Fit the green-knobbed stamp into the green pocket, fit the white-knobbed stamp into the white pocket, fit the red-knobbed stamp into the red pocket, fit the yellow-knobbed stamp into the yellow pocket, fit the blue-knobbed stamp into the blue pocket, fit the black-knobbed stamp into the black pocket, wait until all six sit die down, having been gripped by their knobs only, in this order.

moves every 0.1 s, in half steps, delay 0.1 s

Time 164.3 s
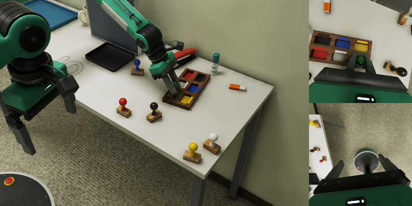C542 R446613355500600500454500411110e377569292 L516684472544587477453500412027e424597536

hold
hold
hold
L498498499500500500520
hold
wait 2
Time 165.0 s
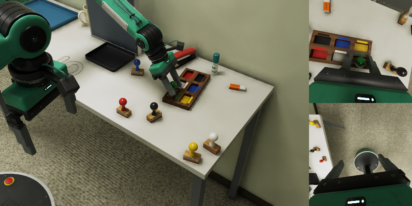C542 R446613355500600500454500411110e377569292 L516684472544587477453500412046e424597536

L496490501
L493476502
L491456497500496500500
L490432486500488500500
L495428471500478500500
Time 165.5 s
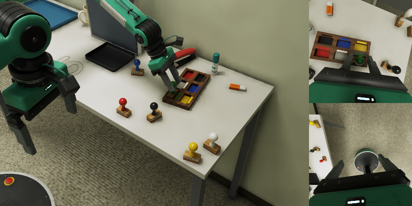C542 R446613356500600500454500411110e377569292 L515678472544587478455500411047e422597537

L507446454500468500500
L518472443500464500500
L523488438500464500500
L523498440500462500500e564482431
L522500442500462500500
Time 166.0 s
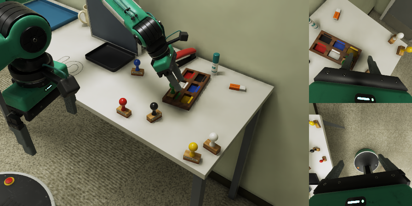C542 R446613355500600500454500411110e377569292 L519668459549587492484500401047e430594530

L522498442500464500500
L520502441500462500500
L520502441500462500500
L520502441500464500500
L520500441500464500500
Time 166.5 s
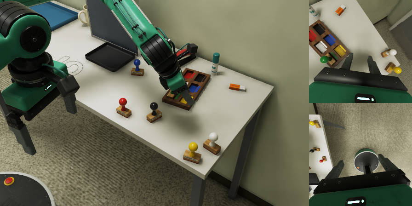C542 R446613355500600500454500411110e377568292 L526669443549587510520500402047e444591510

L520500441500462500500
L520502441500462500500e536502402
L518502441500462500500
L521500439500464500500
L521500438500464500500
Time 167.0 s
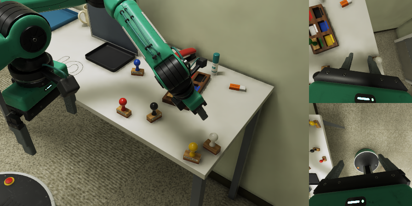C542 R446613355500600500454500411110e377569292 L532670427542587526553500415047e454592485

L522502436501466498500
L524506430501472498500
L521510438500482500500
L514512460500492500500
L506508483501498498500
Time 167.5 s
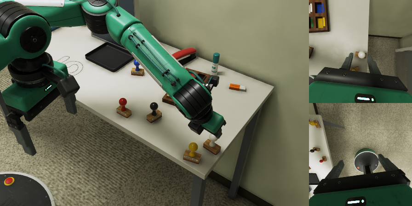C542 R446613355500600501454500411110e377568292 L539672410534587536573500431047e458599457

L501504496
L500500500
hold
hold
hold
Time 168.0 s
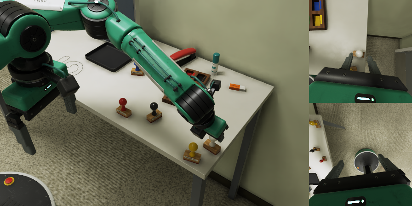C542 R446613355500600500454500411110e377568292 L540674409534587536573500431047e457601453

hold
L500506506
L502518511
L507530517500498500500e496516486
L509534518e498522482
L507530515
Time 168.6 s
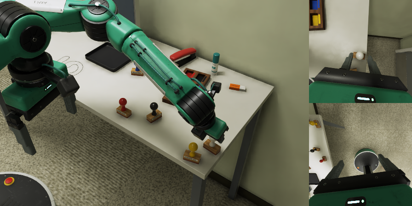C542 R446613355500600500454500411110e377568292 L541678411534587536573500432047e457602453

L507526511500500500492
L506516508
L501508504
hold
L496498501
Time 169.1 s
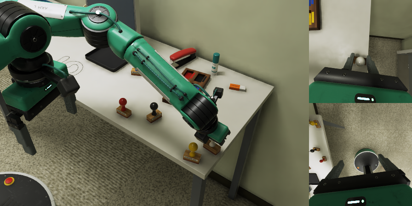C542 R446613355500600500454500411110e377568292 L543685414534587537573500432039e457607451

L496498501500500500462
hold
hold
hold
L497494501
L497482503
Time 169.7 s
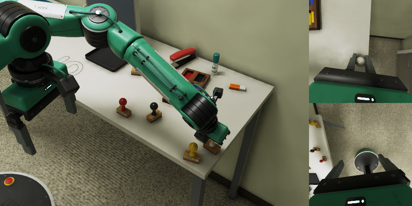C542 R446613355500600500454500411110e377568292 L543685414534587537573500432027e457607451

L494468511501502498500
L487458538501508498500
L481454568500516500500
L479462580499526502500e496460611
L480474576500534500500
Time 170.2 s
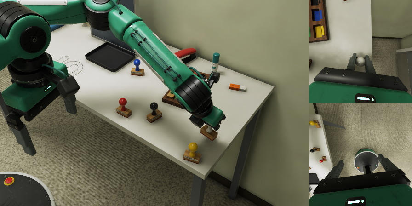C542 R446613355500600501454500411110e377568292 L541676425537586534567500426027e458600465

L481484569500538500500
L481486568500538500500
L481484568500538500500
L481484568500538500500
L481486568500538500500e463490583
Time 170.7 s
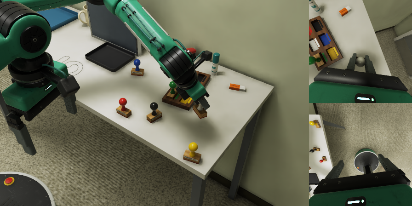C542 R446613355500600501454500411110e377569292 L536673444547587518537500407027e452594495

L482486566500538500500
L480486565500538500500
L480484565500538500500
L479484567501536498500
L479484567501536498500
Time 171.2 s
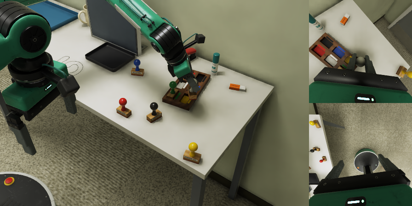C542 R446613355500600500454500411110e377569292 L532670462550587501501500400027e439593518

L480486565500538500500
L479488567500538500500
L479494569501538498500
L479506569501538498500
L480532559500530500500
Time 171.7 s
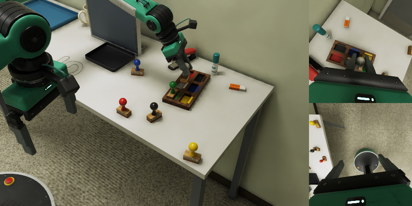C542 R446613355500600500454500411110e377569292 L526668480547586483466500406027e425596535

L484552545500522500500
L490548524
L496530507500504500500
L496514499
L496504499
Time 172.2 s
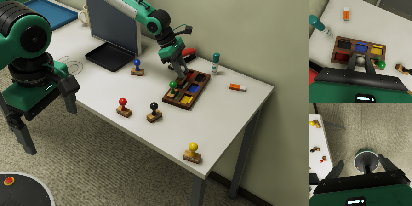C542 R446613355500600500454500411110e377569292 L524679488544587476453500412027e420598539

hold
hold
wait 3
L499496497
hold
hold
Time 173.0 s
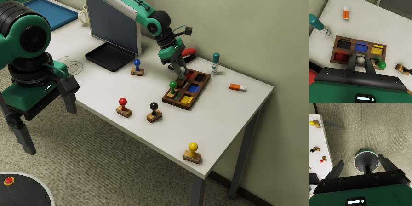C542 R446613355500600500454500411110e377569292 L524679488544587476453500411027e421599538

L496498499
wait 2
L498500499
L499504497e511496493
L497506497e511496493
L497506497e509498492
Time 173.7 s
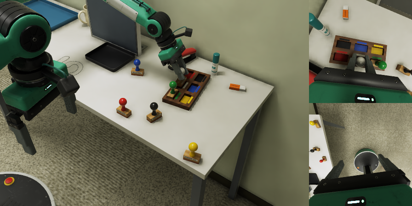C542 R446613355500600500454500411110e377569292 L524680488544587476453500411027e421598538

L496508499
L497508501
L497508501
L496506499
L497506497
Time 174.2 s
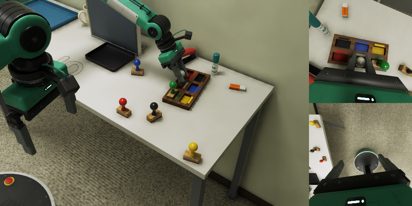C542 R446613355500600500454500411110e377568292 L524684488544587476454500411027e422598537

L499506497
hold
L496496499
hold
hold
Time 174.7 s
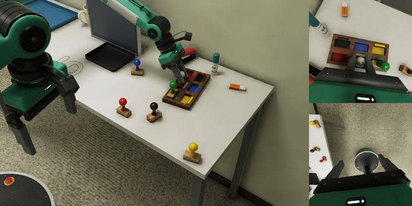C542 R446613355500600500454500411110e377569292 L524684488544587476454500411027e422599537

hold
hold
hold
L497498501500502500520
hold
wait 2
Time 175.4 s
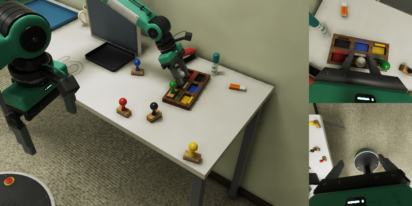C542 R446613355500600500454500411110e377568292 L524684488544587476453500412047e422599537

L496490499
L494478500
L485458501501496498500
L474434502500488500500
L465428498500478500500
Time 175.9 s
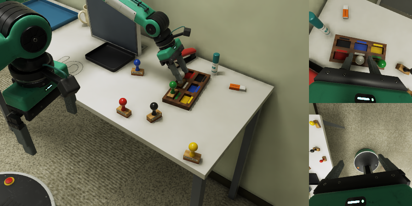C542 R446613355500600500454500411110e377568292 L522678488545586477455500411047e420598539

L459440490500470500500
L456460481500466500500
L456474474500464500500
L453486471499464502500
L452494469499464502500
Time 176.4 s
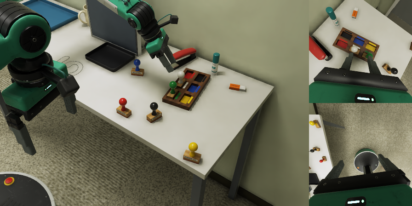C542 R446613355500600500454500411110e377569292 L511666484550586491483500401047e412598544

L452500469500464500500
L452502467500464500500
L452504467499462502500
L454506467499462502500
L452506467500464500500
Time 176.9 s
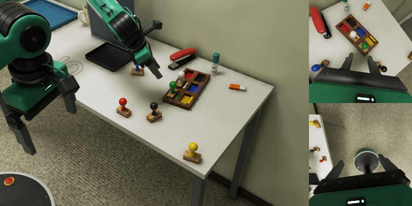C542 R446613355500600500454500411110e377568292 L499667476549586509518500402047e415597542

L452504469502464501500e535492472
L452504469501464503500e539490465
L450504466499464502500e540494463
L450504466500464500500e540496463
L452504469500464500500e541496461
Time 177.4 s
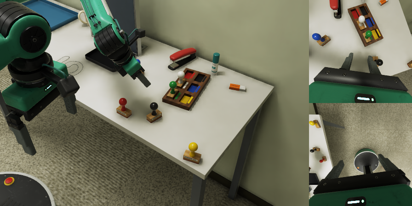C542 R446613355500600500454500411110e377569292 L485669466543586526553500415047e427596533

L450504466500462500500
L447506465499462502500
L443508462501466503500
L440510458502474501500
L448512461500482500500
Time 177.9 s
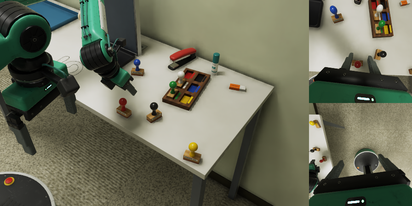C542 R446613355500600500454500411110e377569292 L473671457533586538575500434047e435596524

L464514475
L482512490500496500500
L492506497
L498502499
Le505496498
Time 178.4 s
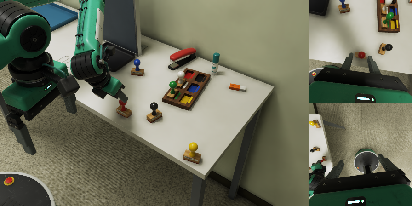C542 R446613356500600500454500411110e377568292 L467674452531586540579500439047e440598518

hold
hold
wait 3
L497498501
hold
hold
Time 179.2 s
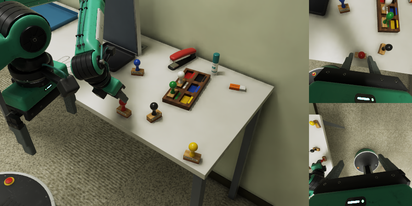C542 R446613355500600500454500411110e377568292 L467674453531586540579500439047e440597518

hold
L502508501
L507520504
L510530508497498501500
L511534510
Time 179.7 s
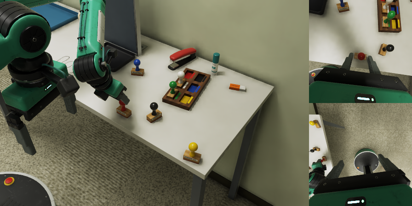C542 R446613355500600500454500411110e377568292 L468677453530586540579500439047e440598517

L511532510500498500500
L507526511500500500492
L504518508500500500500
L501508504
L500502500
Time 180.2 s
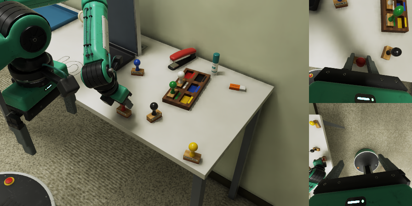C542 R446613355500600500454500411110e377568292 L471685456529587540580500440039e440601518

hold
hold
L496496499500500500462
Le504494495
hold
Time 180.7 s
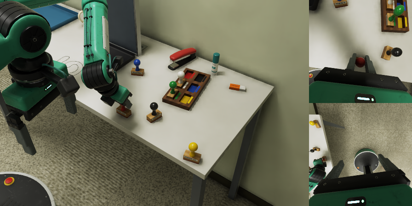C542 R446613355500600500454500411110e377568292 L471685456529587540580500440027e440601518

L498498499
L498496499
L499484502
L506468506
L528456522500508500500
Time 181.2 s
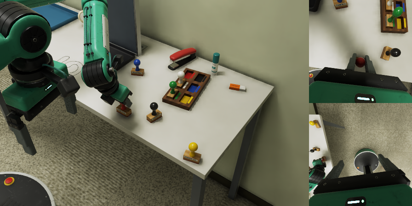C542 R446613355500600500454500411110e377568292 L472682457529587540580500440027e439599519

L550450540501516498500
L559458550501526498500
L560468548499534497500
L559476543499538497500
L556478540501538498500
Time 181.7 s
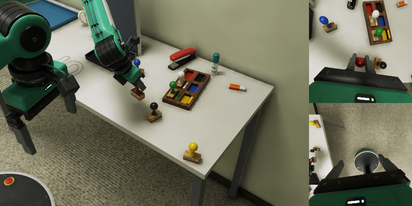C542 R446613356500600500454500411110e377568292 L487673469539587530562500422027e428597532

L554478540501538498500
L554478540501538498500
L554478540501538498500
L552480539501538498500
L552480539501538498500
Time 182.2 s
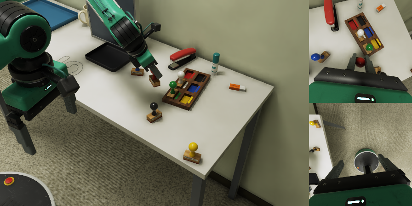C542 R446613355500600500454500411110e377568292 L501669479546587517534500406027e420597539

L552478541499536497500
L552478541499536497500
L550478538501538498500
L550478538501538498500
L552480539501538498500
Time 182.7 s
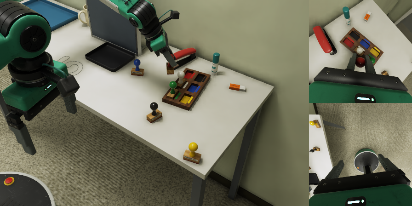C542 R446613355500600500454500411110e377568292 L517663491550587498496499400027e414597543

L552486541501538498500
L550494540501538498500
L546514539502538501500
Re501502503 L541536533503536499500e537496472
L529560520501528498500
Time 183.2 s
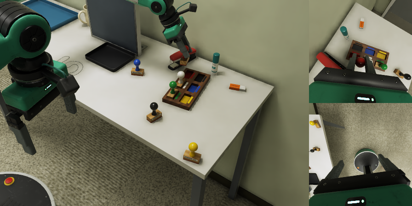C542 R446613356500600500454500411110e377568292 L529665501546587482465499406027e417597541

L513568511501520498500
L501558504501512498500
L497532501
L496514499
hold
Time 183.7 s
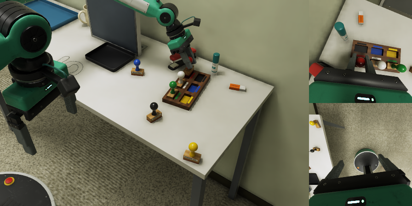C542 R446613356500600500455500411110e377568292 L532679503544586476453499412027e423599537

hold
L496498499
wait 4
L496496499
L496494499
hold
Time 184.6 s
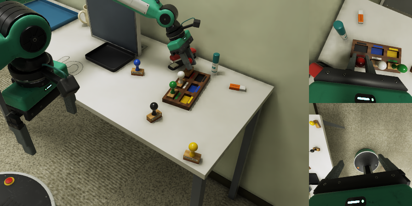C542 R446613355500600500454500411110e377568292 L532680503544586476453500412027e423599536

hold
hold
L496498499
L496502499
L498504499
L498506499
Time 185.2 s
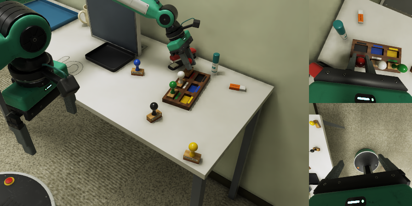C542 R446613355500600500454500411110e377568292 L532680503544586476453500412027e423599536

L497506497
L496506499
L496506499
L498508499
L498508499
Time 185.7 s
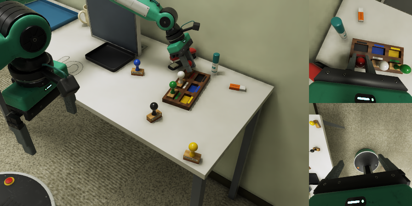C542 R446613355500600500454500411110e377568292 L532683503544586476453500412027e424600536

L498506499
L496502499
L496502501
L496496501
hold
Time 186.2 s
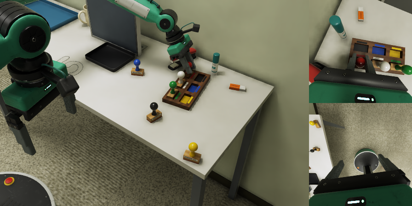C542 R446613355500600500454500411110e377568292 L532684503545586476453500412027e424600535

L498496499
hold
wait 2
L496498499500500500519
hold
hold
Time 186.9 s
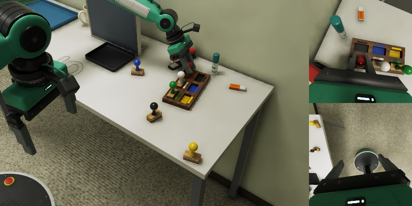C542 R446613355500600500454500411110e377568292 L532684503544586476453500412035e424600535

hold
L496488501
L493476502
L487452500500504500500
L480426491500510500500
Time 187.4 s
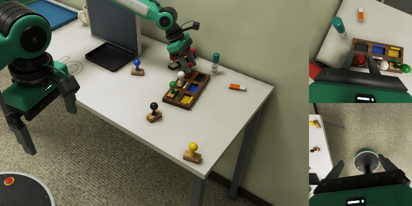C542 R446613355500600500454500411110e377568292 L532681503544587476452499412046e423600536

L478420471500518500500
L481434445502528501500
L487458426500534500500
L492482417500536500500
L496498418500536500500
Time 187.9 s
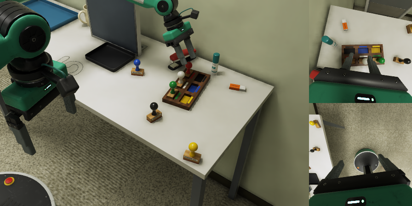C542 R446613355500600500454500411110e377568292 L528666491537587467434500425046e420598538

L496502420500536500500e542498464
L496502420500536500500e543498462
L496500420501538498500e542500457
L495502422500538500500e543504455
L493502422500536500500e542504451
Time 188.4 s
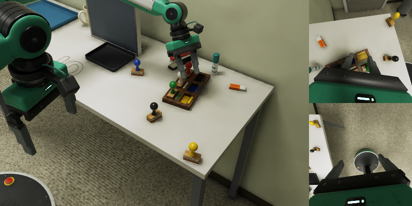C542 R446613355500600500454500411110e377568292 L527667469523587456412500453046e430597530

L495502422500536500500
L495502422500536500500
L495504422500536500500
L495502422499536497500
L493504422501536498500e542508432
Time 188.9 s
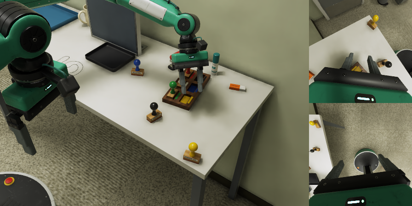C542 R446613355500600500454500411110e377568292 L527668448507587451401499485046e441599516

L494502424500536500500e540508427
L494500424500536500500e539514423
L494504424500536500500e534514419
L496504420501536498500
L495504416501536498500
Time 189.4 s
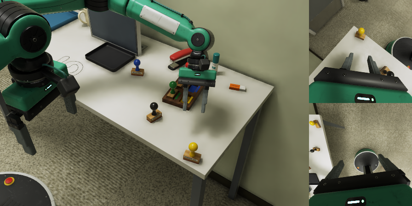C542 R446613355500600500454500411110e377568292 L526670427489587451402499520046e450602498

L494506413500532500500
L496510414500522500500
L495512433501512498500
L495510458
L496508482e507504468
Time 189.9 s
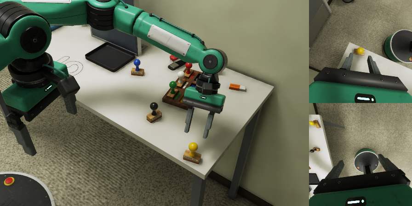C542 R446613355500600501454500411110e377568292 L526673406479587455409500541046e456606475

hold
L498498499
L498498499500500500500
L496498499
hold
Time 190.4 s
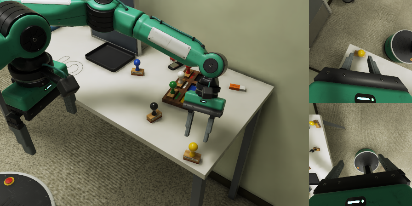C542 R446613355500600500454500411110e377568292 L526674405479587455409500541046e457606473

hold
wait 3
L495498502
hold
hold
L496496499
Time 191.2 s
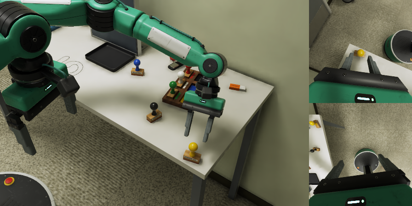C542 R446613355500600500454500411110e377568292 L526674405479587455409500540046e457606473

L497498497
L494506494
L491516489500498500500
L487528483
L486534480
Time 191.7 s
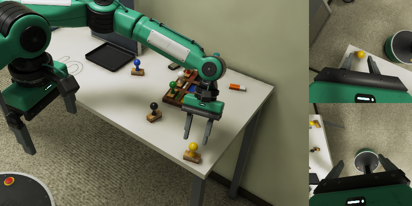C542 R446613355500600500454500411110e377568292 L525677404480587454408499540046e457607473

L487532481
L489524483498498499492
L491516489
L494508494501500498500
hold
